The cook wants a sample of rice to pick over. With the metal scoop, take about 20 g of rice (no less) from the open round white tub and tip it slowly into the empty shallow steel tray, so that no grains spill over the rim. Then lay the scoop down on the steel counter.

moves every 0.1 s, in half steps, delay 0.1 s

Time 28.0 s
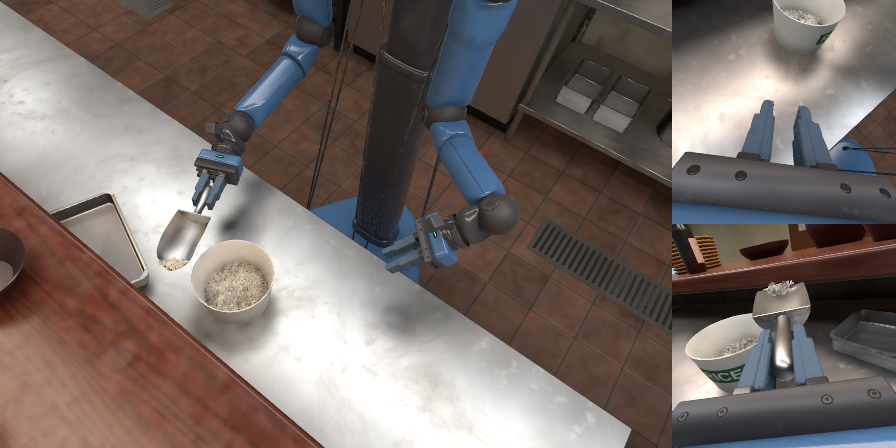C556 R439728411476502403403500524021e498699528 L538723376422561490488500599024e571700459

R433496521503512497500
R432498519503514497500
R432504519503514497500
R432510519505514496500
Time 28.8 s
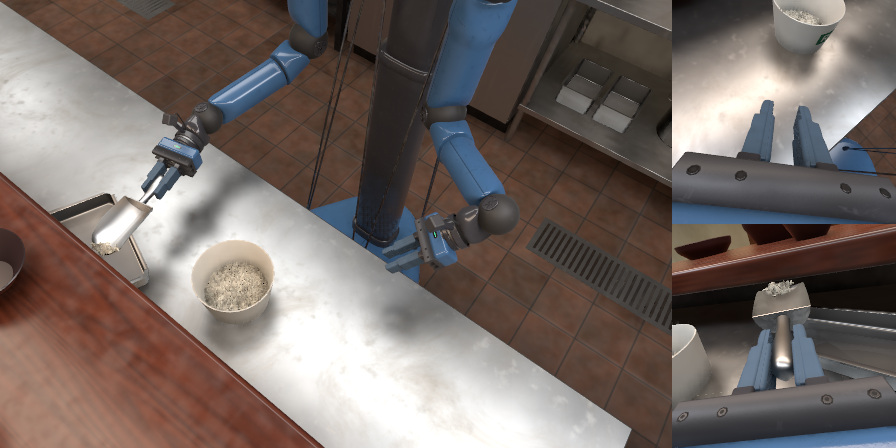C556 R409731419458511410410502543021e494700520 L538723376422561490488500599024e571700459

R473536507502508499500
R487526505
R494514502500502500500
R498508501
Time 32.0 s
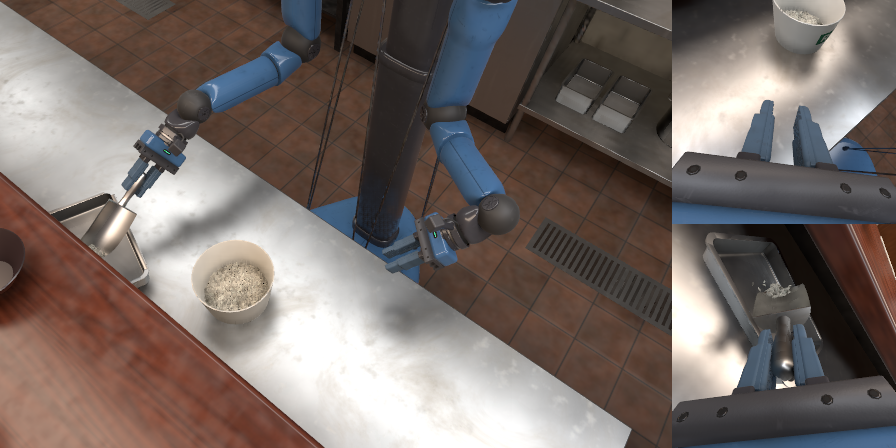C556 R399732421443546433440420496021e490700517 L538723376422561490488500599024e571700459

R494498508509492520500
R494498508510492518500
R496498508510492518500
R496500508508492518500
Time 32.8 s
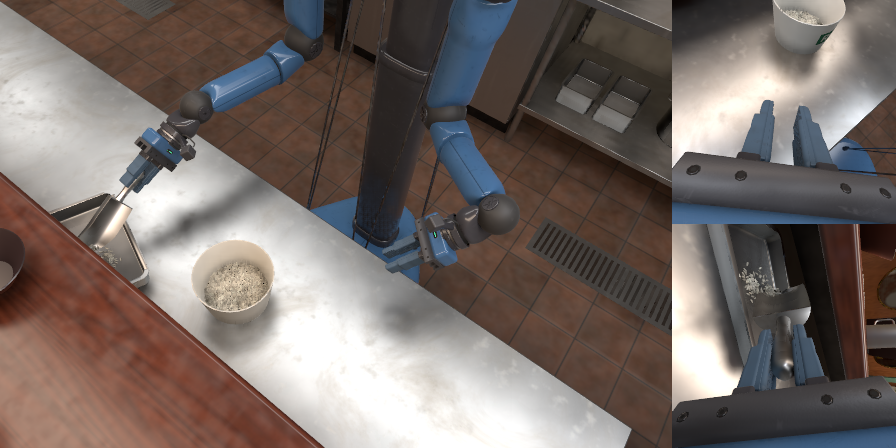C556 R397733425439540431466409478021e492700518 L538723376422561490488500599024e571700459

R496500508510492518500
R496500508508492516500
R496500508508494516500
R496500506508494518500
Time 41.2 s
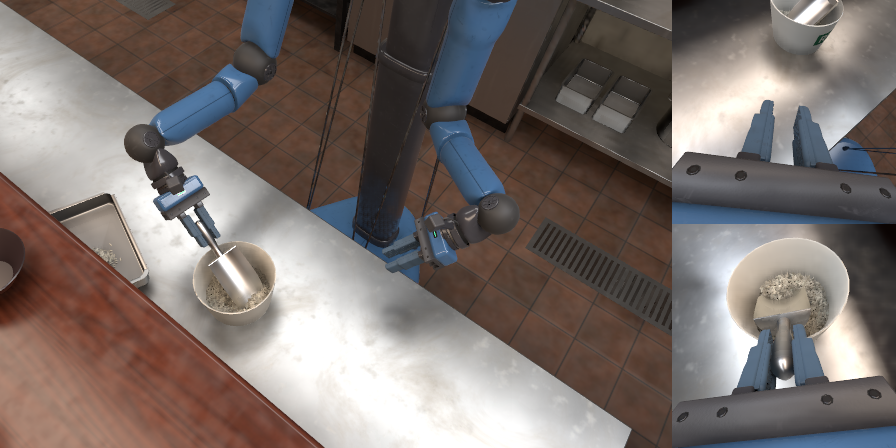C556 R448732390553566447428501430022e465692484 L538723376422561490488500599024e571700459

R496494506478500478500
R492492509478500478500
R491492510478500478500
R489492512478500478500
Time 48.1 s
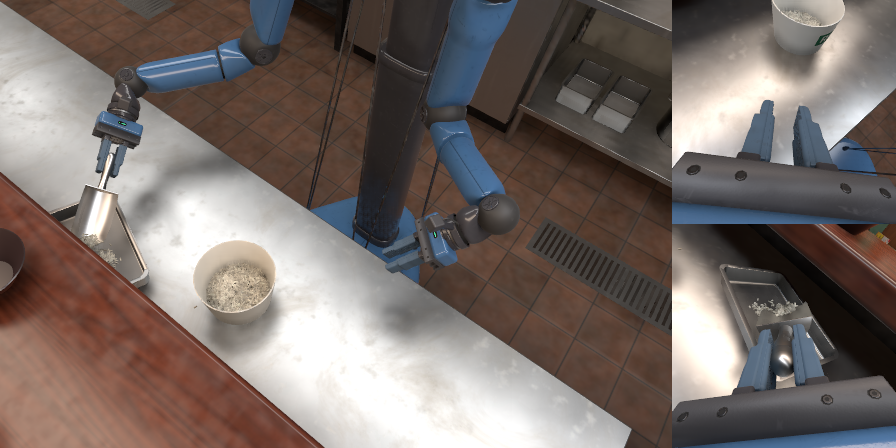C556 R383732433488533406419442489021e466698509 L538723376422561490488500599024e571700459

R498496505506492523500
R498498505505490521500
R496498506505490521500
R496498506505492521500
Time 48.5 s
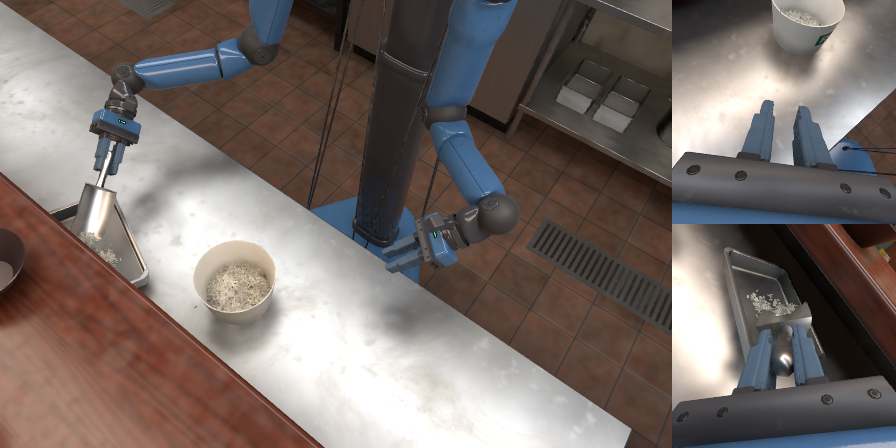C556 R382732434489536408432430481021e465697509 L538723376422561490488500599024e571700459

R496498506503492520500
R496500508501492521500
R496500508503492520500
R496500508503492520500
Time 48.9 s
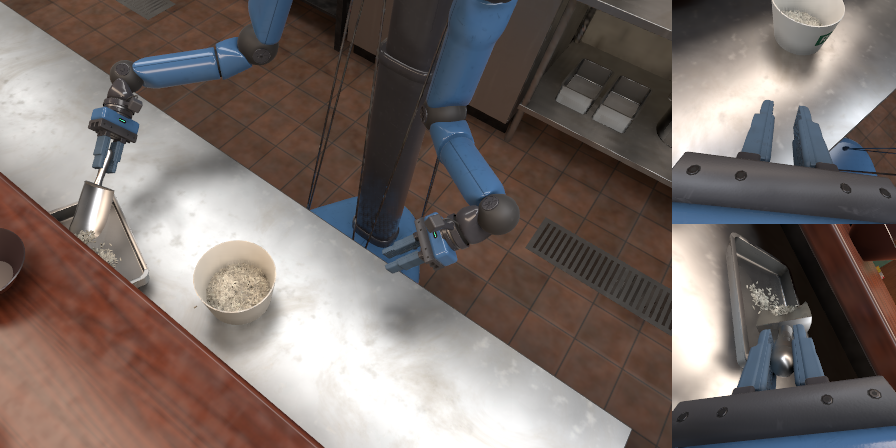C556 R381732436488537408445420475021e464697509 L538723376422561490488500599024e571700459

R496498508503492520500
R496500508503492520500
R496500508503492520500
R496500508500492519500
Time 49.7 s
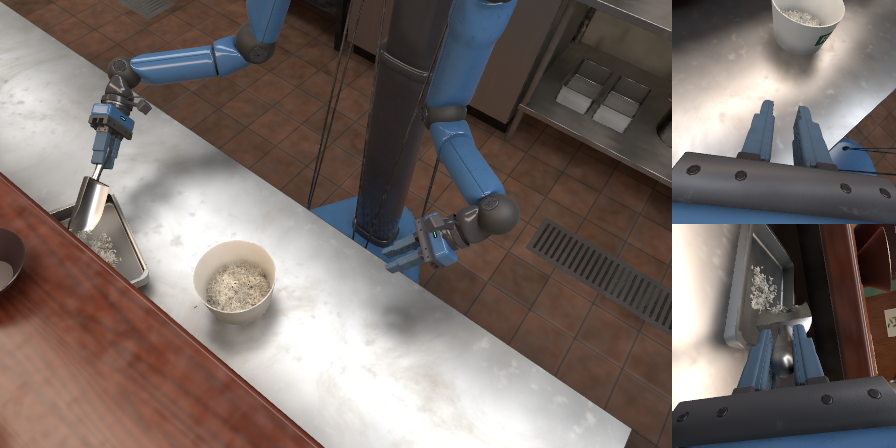C556 R379732439488538408475409466021e463697510 L538723376422561490488500599024e571700459

R496500508502492518500
R496502508503492520500
R496500508503492520500
R496500508502492518500
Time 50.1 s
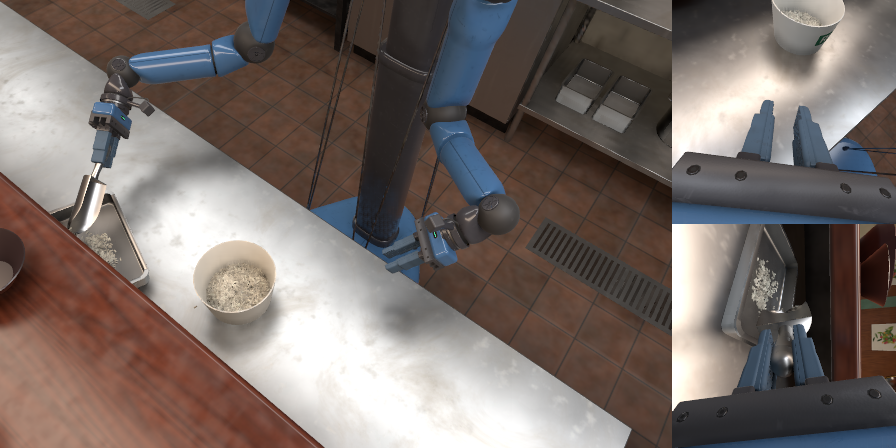C556 R378733440489538408491408463021e462697510 L538723376422561490488500599024e571700459

R496500506502492518500
R498502505503492520500
R498502505503492522500
R498500505503492522500
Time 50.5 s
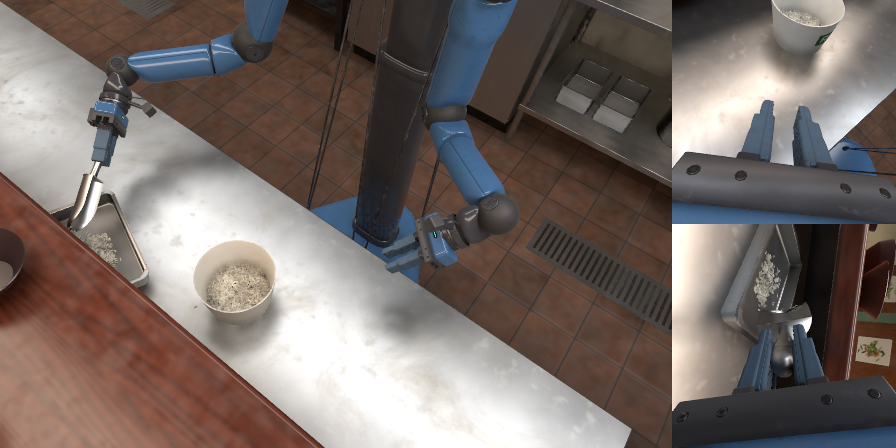C556 R377733442489538408507408461021e461696510 L538723376422561490488500599024e571700459

R496500506501492523500
R498500505501490523500
R498502505504490524500
R497502503505490526500
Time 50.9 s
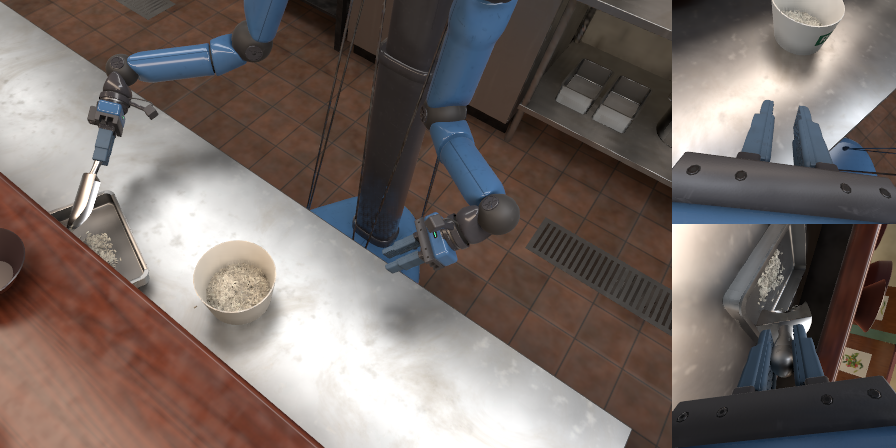C556 R377734443489538408526412460021e461696510 L538723376422561490488500599024e571700459

R499500503503490527500
R499500503503490527500
R499502503502490525500
R500502500501490523500
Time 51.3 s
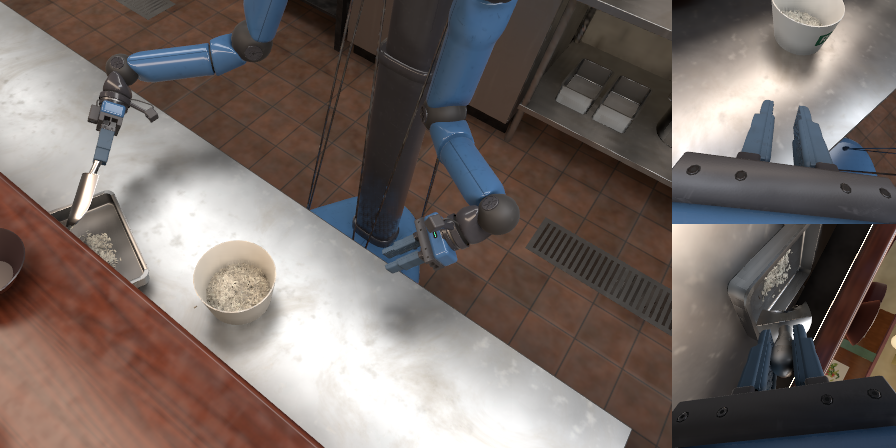C556 R376734443488539409546421460021e461696510 L538723376422561490488500599024e571700459

R500500500501494516500
R500500500501496510500
hold
hold
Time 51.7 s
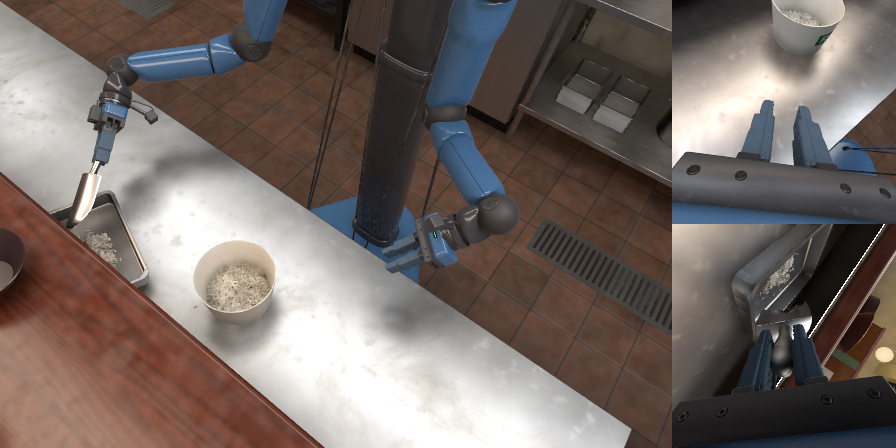C556 R376735443488539409556427462021e461696510 L538723376422561490488500599024e571700459

hold
hold
hold
R502490499497504492500
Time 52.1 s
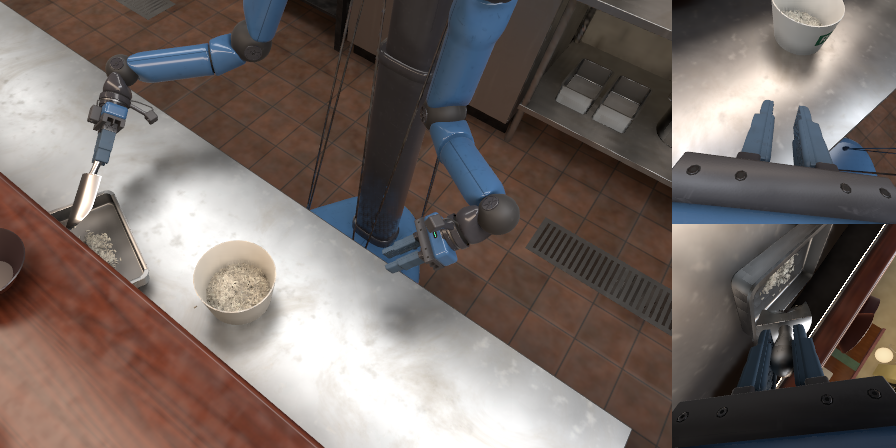C556 R376735443488539409556427462021e460696510 L538723376422561490488500599024e571700459

R502480499496508482500
R502470499496512470500
R504462499493516456500
R503464497491520448500
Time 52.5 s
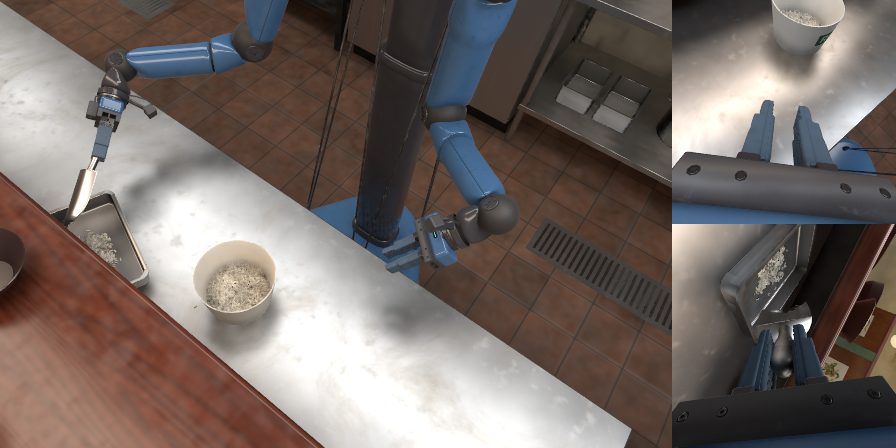C556 R376730443488539409539417460021e461696510 L538723376422561490488500599024e571700459

R503470497492522446500
R503476497492524446500
R505482496492524446500
R511486494491522444500
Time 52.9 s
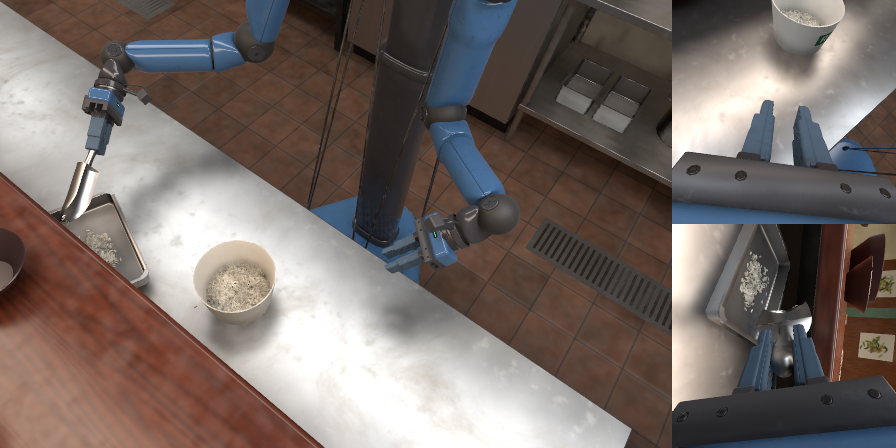C556 R377724442488538408495408462021e462697510 L538723376422561490488500599024e571700459

R516486492491518444500
R525490492493516443500
R534494488493512443500
R545498484495506442500
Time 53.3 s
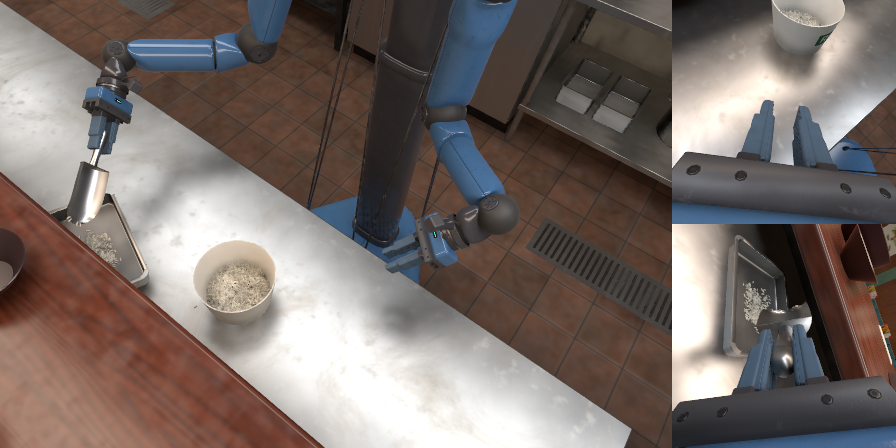C556 R381722441492538408452418470021e464697510 L538723376422561490488500599024e571700459

R553502482499502441500
R557506483501500442500
R561508481503496448500
R559508480505494454500
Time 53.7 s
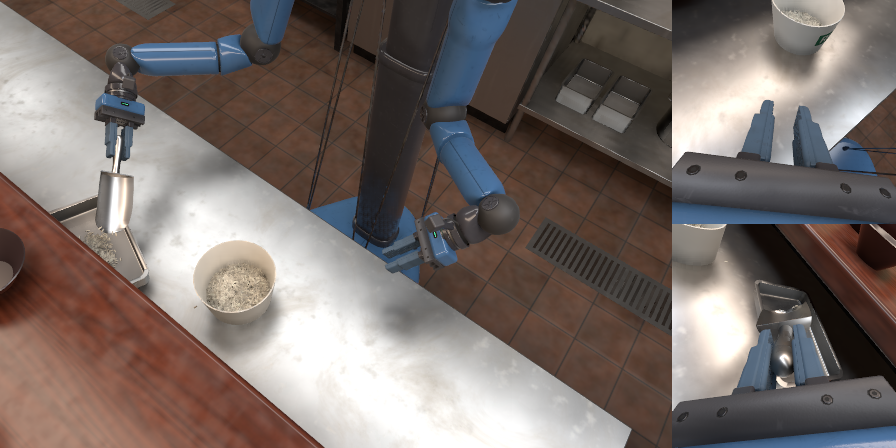C556 R393723437508538408421446471021e466698510 L538723376422561490488500599024e571700459

R556510479507496458500
R554516479509498459500
R555520481510500461500
R551526483510504461500
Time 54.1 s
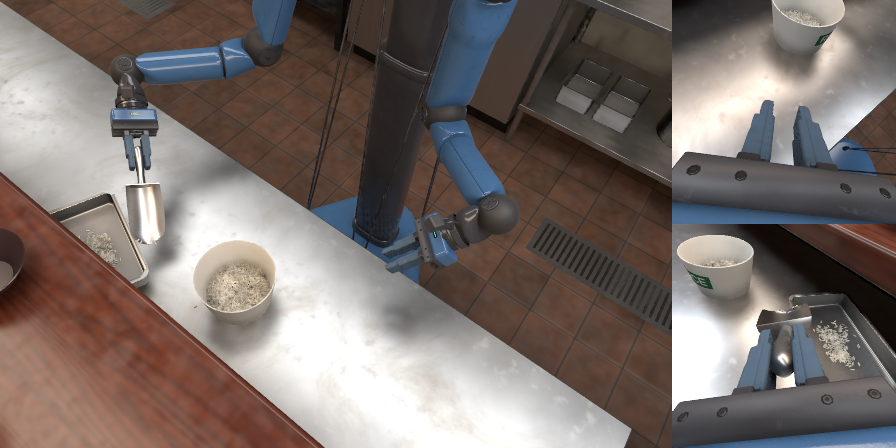C556 R405726432523539411409476466021e468698509 L538723376422561490488500599024e571700459

R545532484510506463500
R536540488507506477500
R525544493503504490500
R511546502
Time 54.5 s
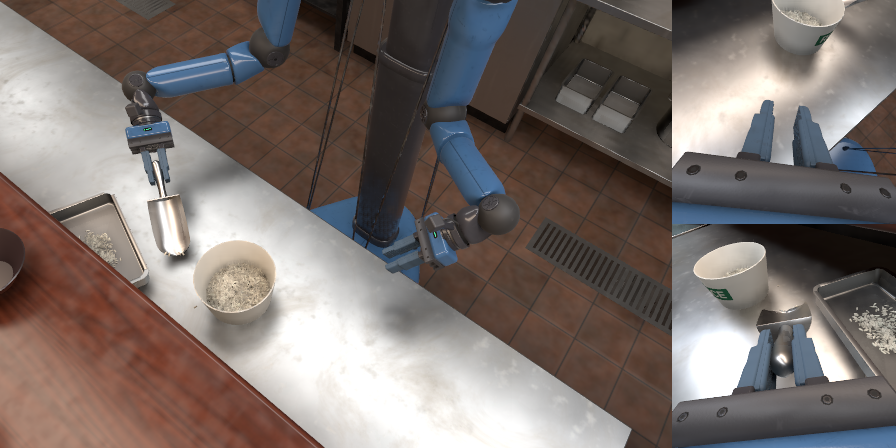C556 R414734429528539412405499469021e471699509 L538723376422561490488500599024e571700459

R501542510
R496542514
R494544515
R494544515
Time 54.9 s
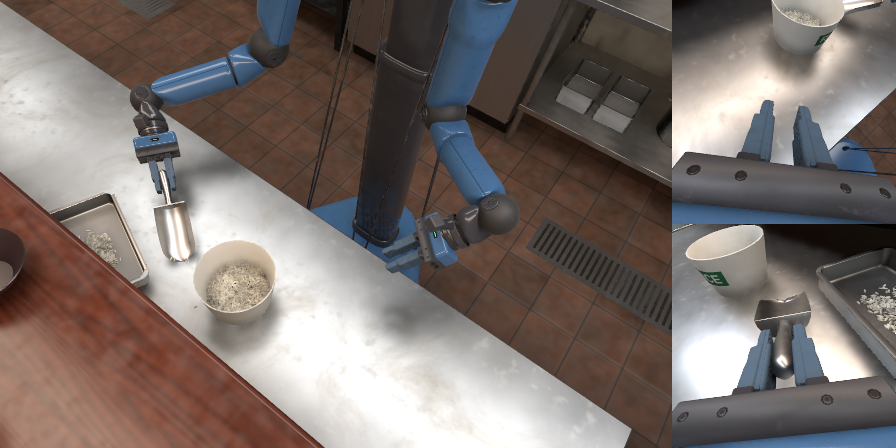C556 R415744431528538412405499469022e471699509 L538723376422561490488500599024e571700459

R496542514
R496538512
R496534512502502499500
R497530510
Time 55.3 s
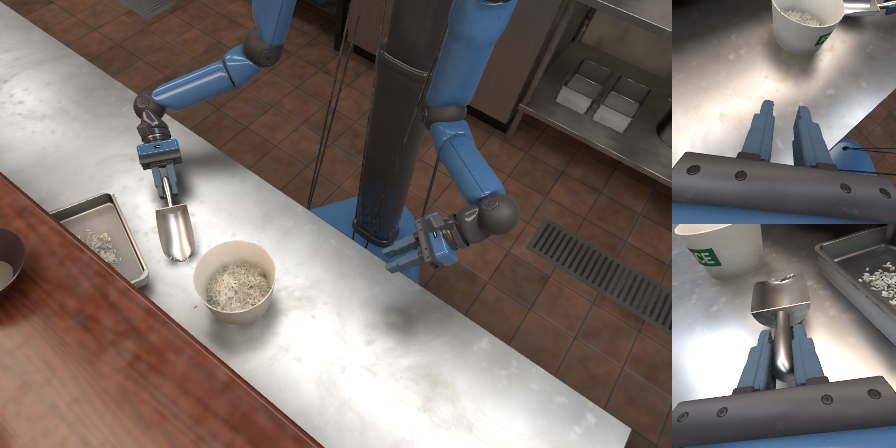C556 R414752434528538412405499469022e467698508 L538723376422561490488500599024e571700459

R497524510
R498516507
R499510503503500501518
hold
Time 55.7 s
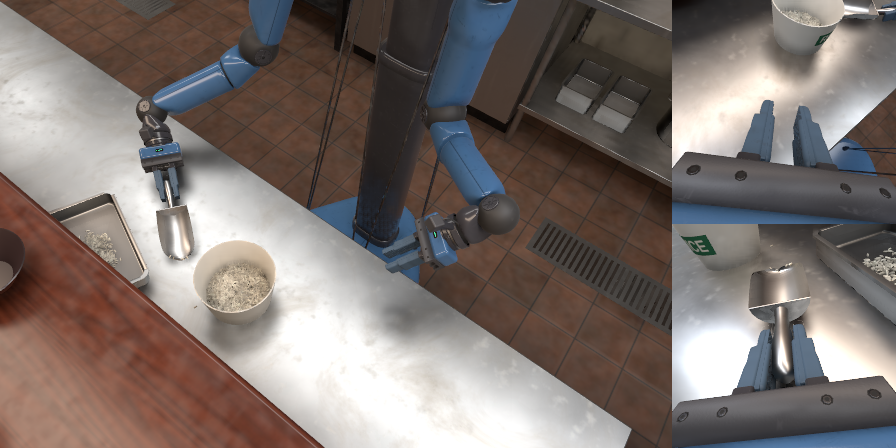C556 R413757435527538412405499470022e465697508 L538723376422561490488500599024e571700459

hold
hold
hold
hold
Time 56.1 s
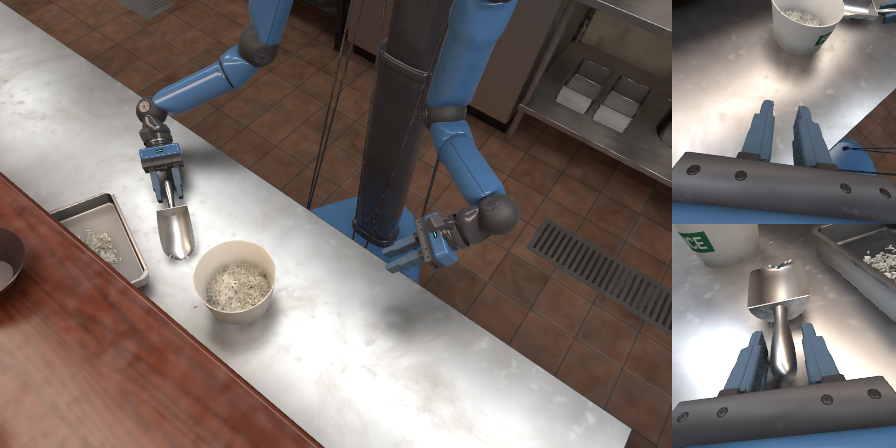C556 R413757435527539412405499470040e465697508 L538723376422561490488500599024e571700459

R501500502
hold
hold
hold
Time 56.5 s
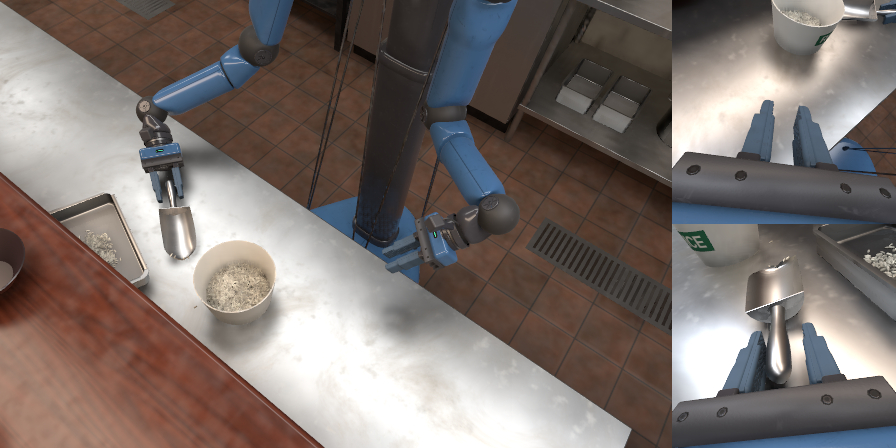C556 R413758435527539412405499470040e465697508 L538723376422561490488500599024e571700459

hold
hold
hold
hold
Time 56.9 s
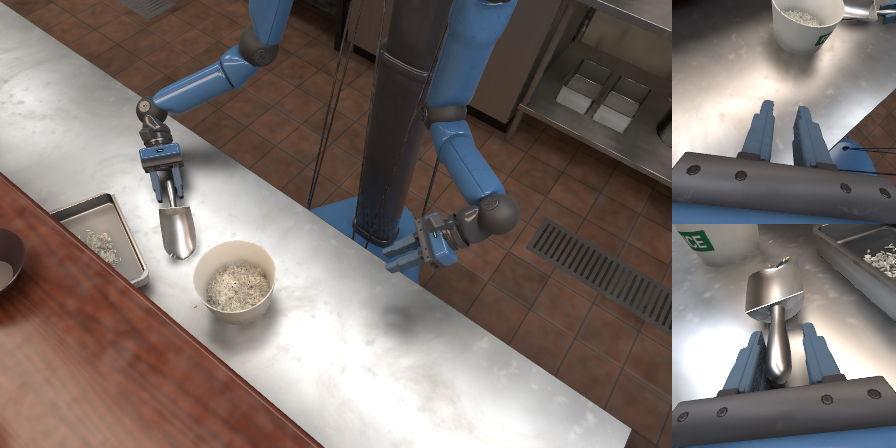C556 R413758435527539412405499470040e465697508 L538723376422561490488500599024e571700459

hold
hold
hold
hold
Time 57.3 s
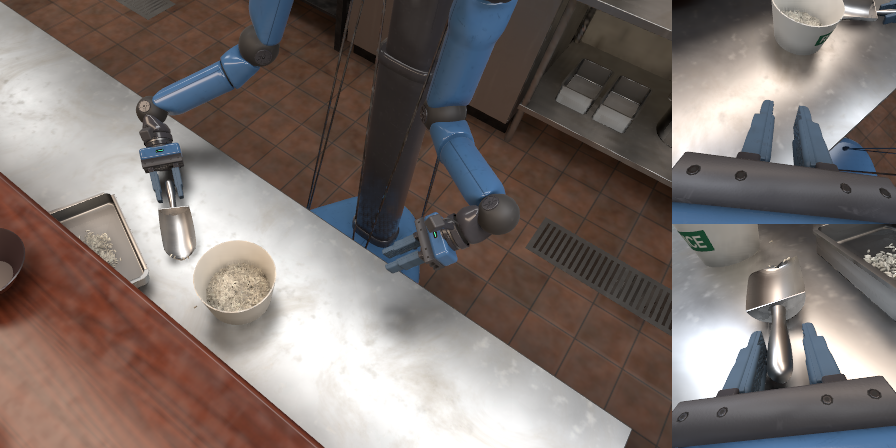C556 R413758435527539412405499470040e465697508 L538723376422561490488500599024e571700459

hold
hold
hold
hold
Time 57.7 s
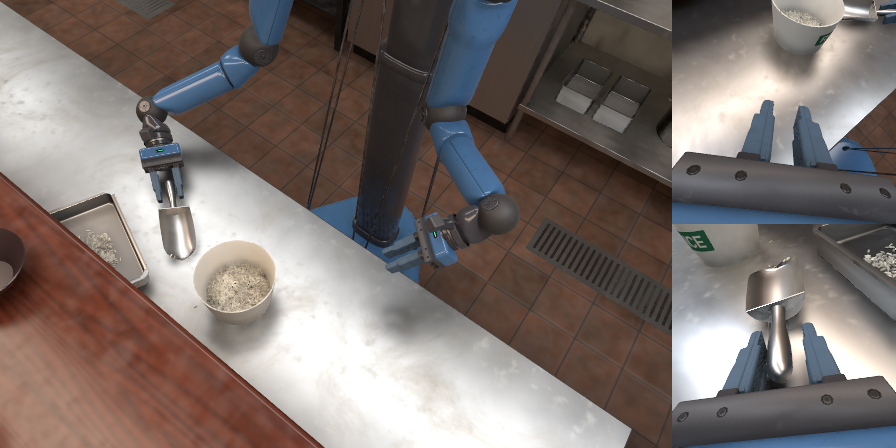C556 R413758435527539412405499470040e465697508 L538723376422561490488500599024e571700459

hold
hold
hold
hold
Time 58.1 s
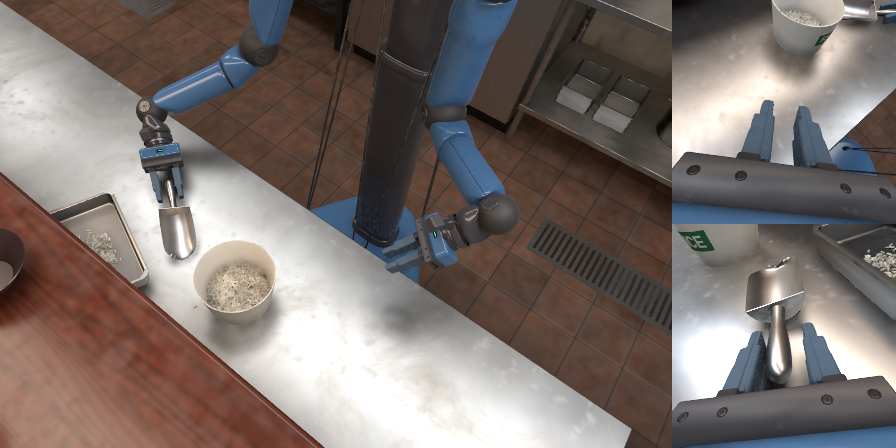C556 R413758435527539412405499470040e465697508 L538723376422561490488500599024e571700459

hold
R502496493
R504494488503500501494
R508494480507500502500
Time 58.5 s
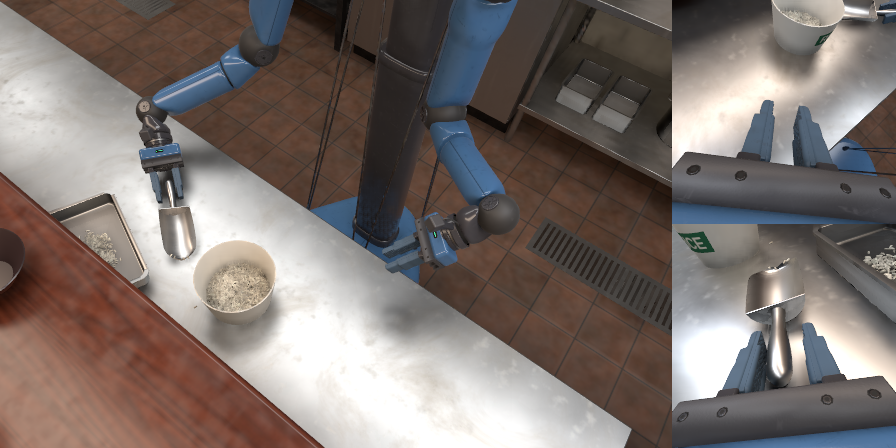C556 R413757434527540412405499470040e465697508 L538723376422561490488500599024e571700459

R511492475509500501492
R508492474507500502500
R507494477507502502500
R505498484
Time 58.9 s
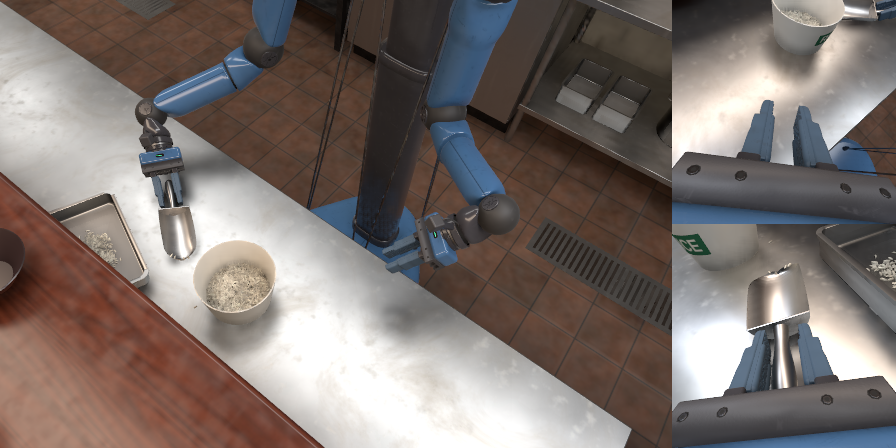C556 R415756429527545415405500470032e468698507 L538723376422561490488500599024e571700459

R505500490503500501500
hold
hold
hold
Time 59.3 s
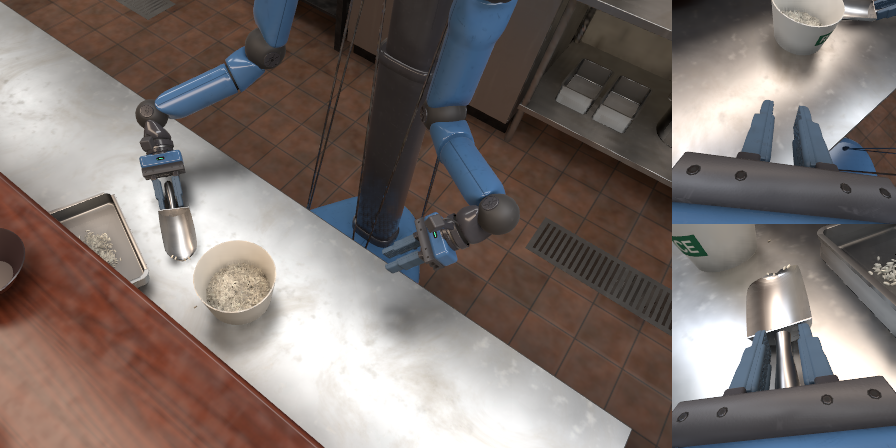C556 R416756427526547416405500470032e469698507 L538723376422561490488500599024e571700459

R500498500500500500468
hold
R500500500
hold
hold
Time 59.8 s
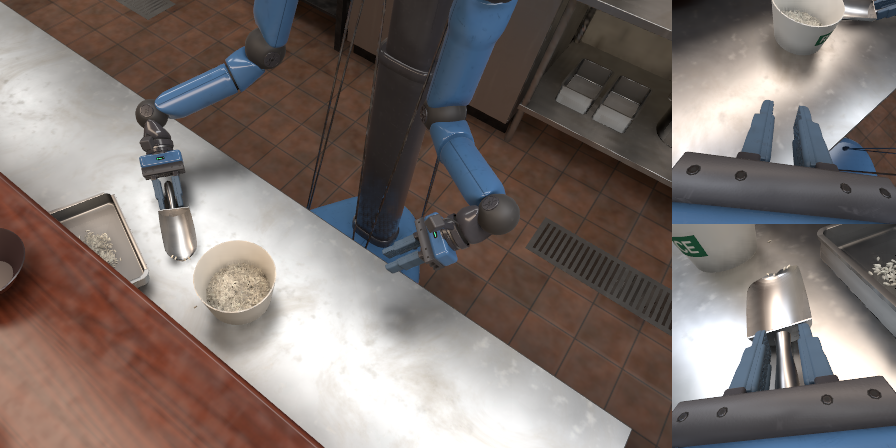C556 R416755427526547416405500470032e469698507 L538723376422561490488500599024e571700459

hold
hold
hold
hold
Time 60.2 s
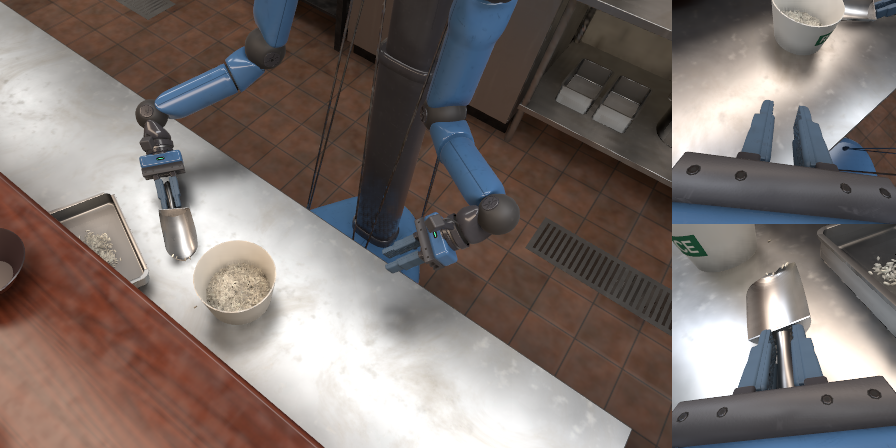C556 R416756427526547416405500470020e469698507 L538723376422561490488500599024e571700459

hold
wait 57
R501494502
R501484502
R503466503
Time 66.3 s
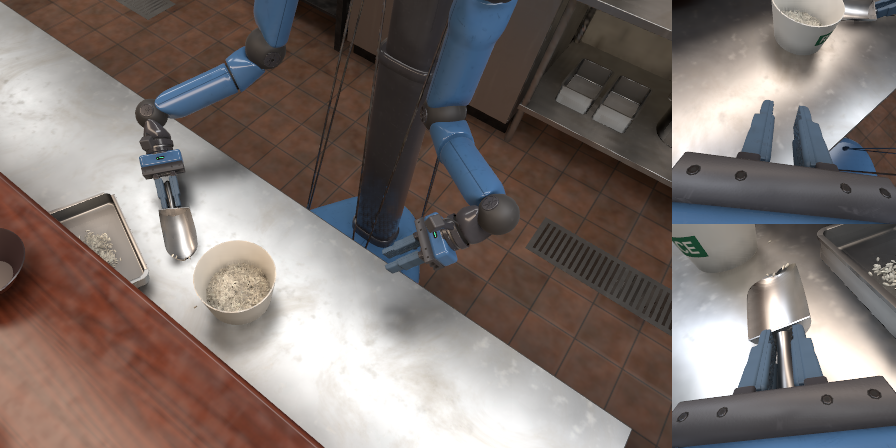C556 R416755427526547416405500470020e469698507 L538723376422561490488500599024e571700459

R506448504
R511434507502500499500
R518424509506500498500
R523422507510498499500
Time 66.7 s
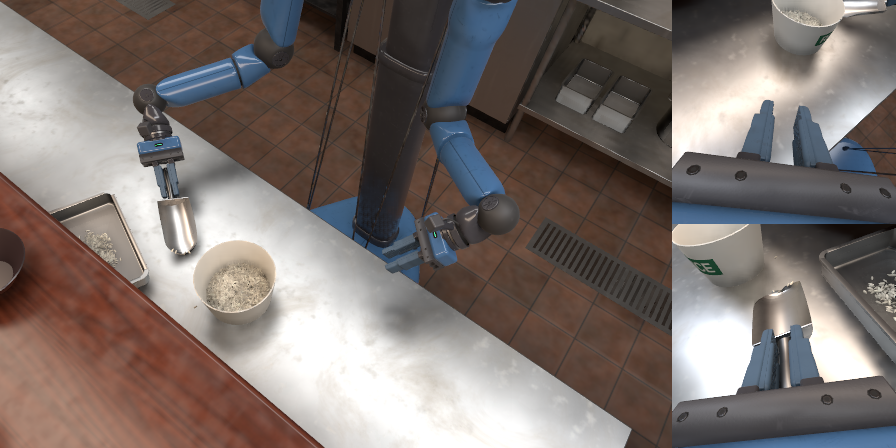C556 R418743429526549417404500471016e474699509 L538723376422561490488500599024e571700459

R527424504516498497500
R532428500518500498500
R537430498520500497500
R545436495522498497500
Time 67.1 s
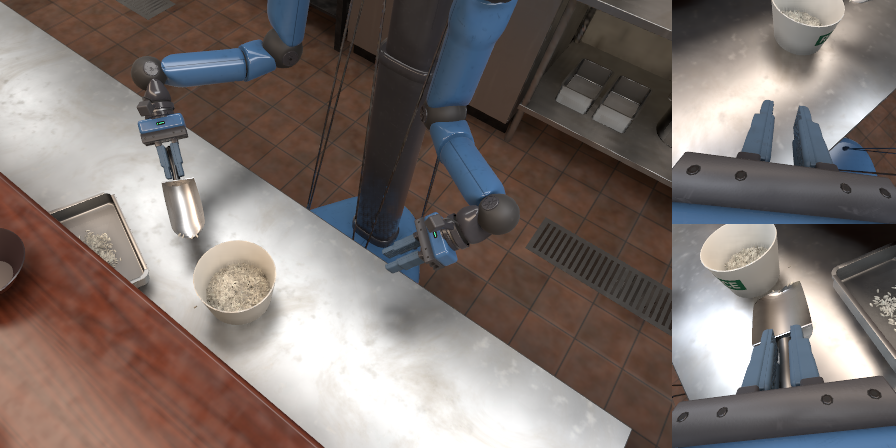C556 R424727429527559424405505471016e479700510 L538723376422561490488500599024e571700459

R551442493524500496500
R557454489522500497500
R559466486518500498500
R547482488510500499500
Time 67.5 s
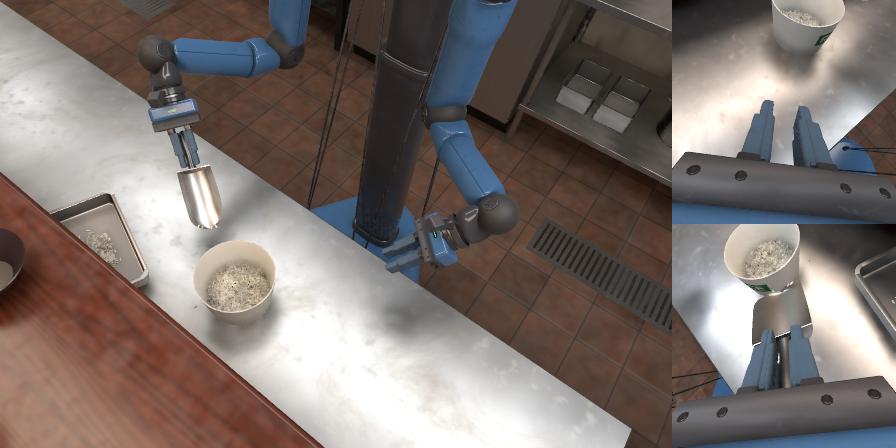C556 R436715427528571435405512472016e480700510 L538723376422561490488500599024e571700459

R532494493504500499500
R514500497
hold
hold
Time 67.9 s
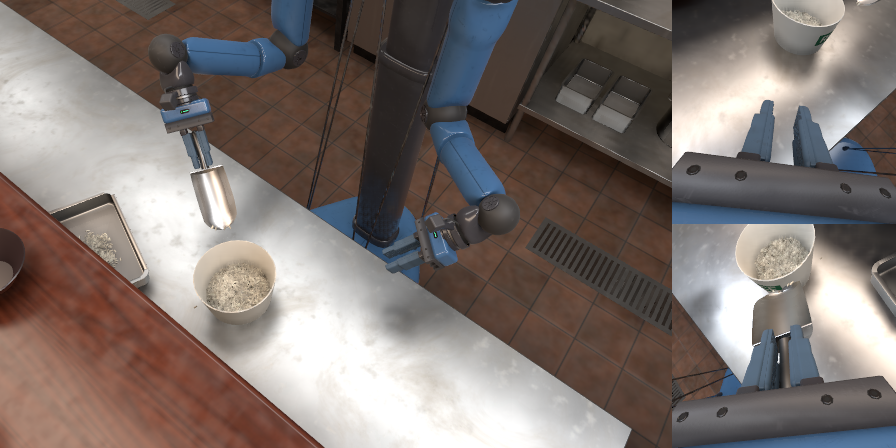C556 R442714426528573438405514473016e482700510 L538723376422561490488500599024e571700459

R500498500
hold
hold
hold
hold
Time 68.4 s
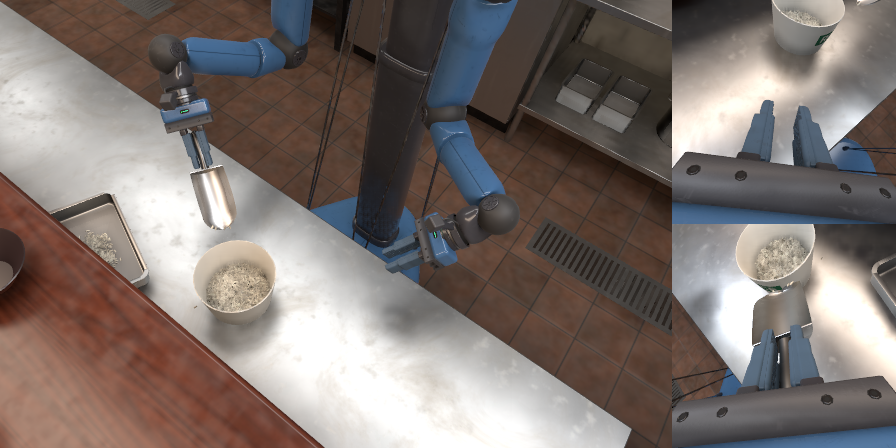C556 R442714426528573438405514473016e482700510 L538723376422561490488500599024e571700459

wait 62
R501490496
R505482490497500499500
R510474473
R515474457501502497500
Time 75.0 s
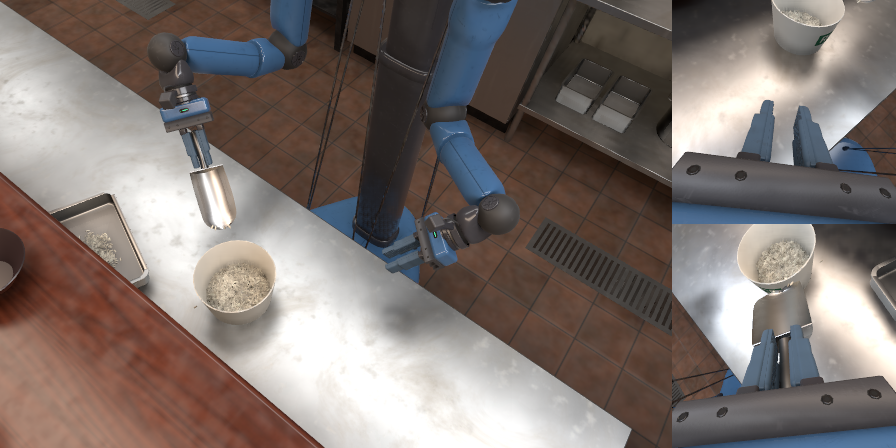C556 R442712425529573437405514473016e481700509 L538723376422561490488500599024e571700459

R522478440506502500500
R525486430511502502500
R525502430519502506500
R525518437524502509500
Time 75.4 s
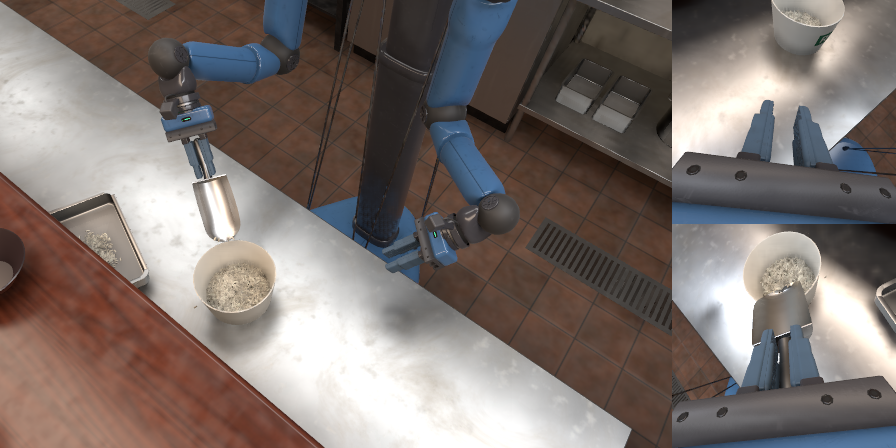C556 R446708413528576441404515474016e477699502 L538723376422561490488500599024e571700459

R524526445527502510500
R520530453527502510500
R516526461527500510500
R513522464527500510500
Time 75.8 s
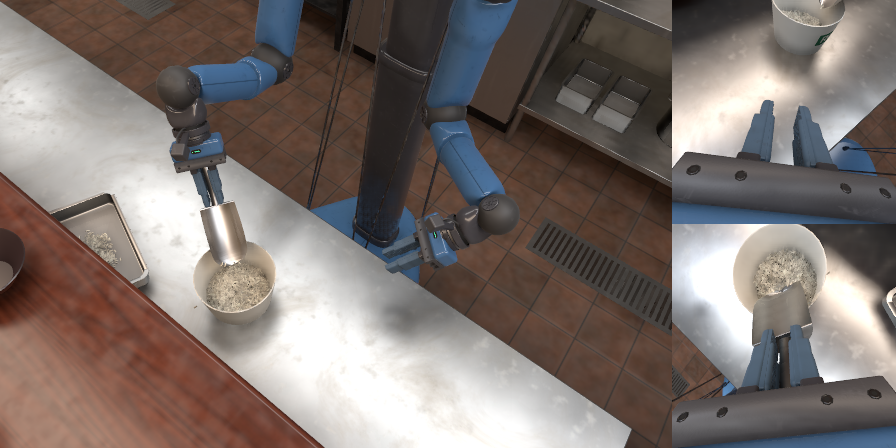C556 R451713400521588457403513479016e474696489 L538723376422561490488500599024e571700459

R514524466527500512500
R514526466527500512500
R512530468522500509500
R512534473515500506500
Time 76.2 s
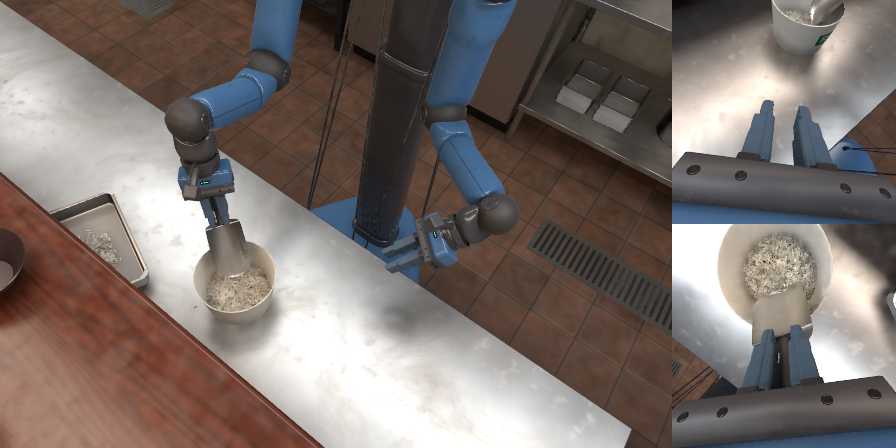C556 R454719392513596477402509481016e473690476 L538723376422561490488500599024e571700460

R507530485500500500500
R504522492485500494500
R501518497478500491500
R501516497473500490500
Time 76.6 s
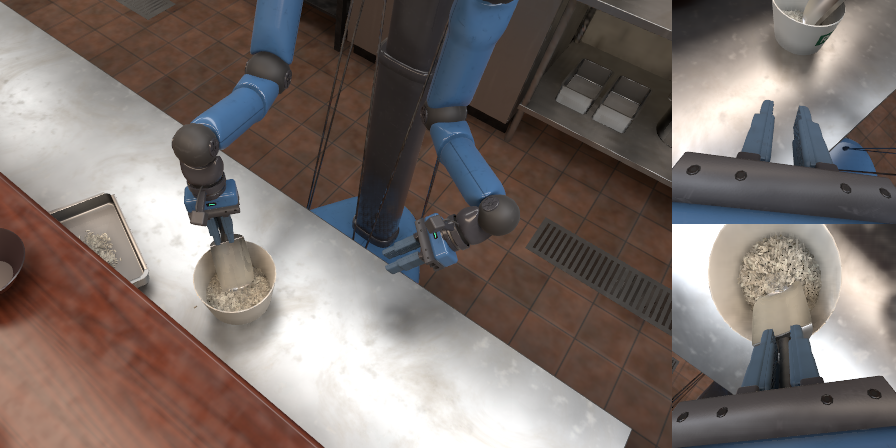C556 R456726388513597479402509481016e474689474 L538724376422561490488500599024e571700459

R501516497471500489500
R503520497471500489500
R502524495473500488500
R502524493473500490500
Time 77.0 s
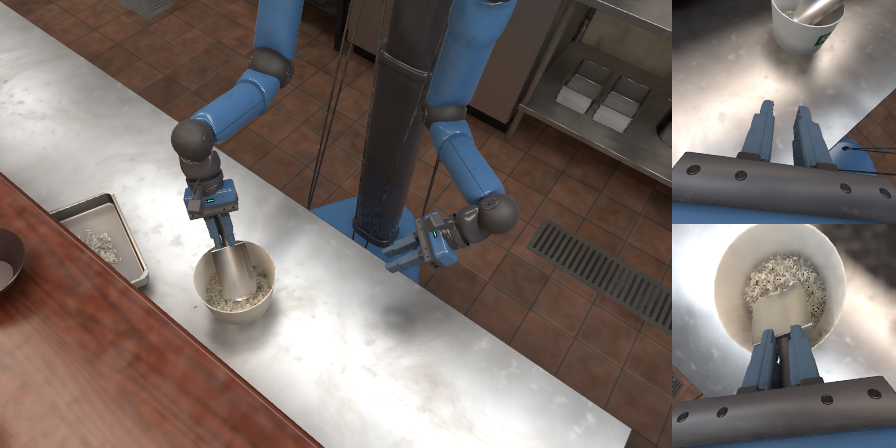C556 R456730387520589459403513479016e475694483 L538723376422561490488500599024e571700460

R504520488476500491500
R507514483478500493500
R504504488478500491500
R500494500478500491500
